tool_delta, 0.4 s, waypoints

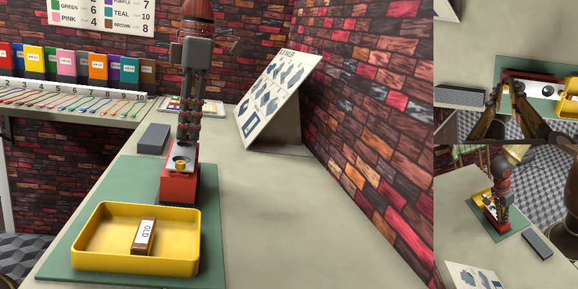R -38 188 581, -1 100 1, 20 1 -98, 16. Camera 286, 4 35 94, 99 -12 0

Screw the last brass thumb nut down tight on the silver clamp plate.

R500501500499500465509
